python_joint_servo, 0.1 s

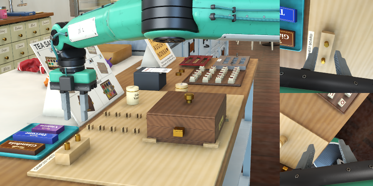R joints 117 89 -104 118 -83 101 -105, 425 -486 230, 0 0 -100, -71 -71 0, 55. L joints 97 31 -108 68 101 -78 -54, 732 240 110, 0 0 -100, -100 -1 0, 38. Torso joints 555. Base. Camera 231 1196 451, 31 -92 -26, -95 -31 -3
right.servo_j([2.044, 1.550, -1.808, 2.062, -1.450, 1.767, -1.836])
right.gripper.move(0.055)
left.servo_j([1.690, 0.536, -1.892, 1.195, 1.768, -1.367, -0.942])
left.gripper.move(0.038)
torso.move(0.555)
base.move(0.000, 0.000, 0.000)

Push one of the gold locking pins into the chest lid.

left.servo_j([1.680, 0.533, -1.893, 1.189, 1.763, -1.360, -0.945])
left.gripper.move(0.034)
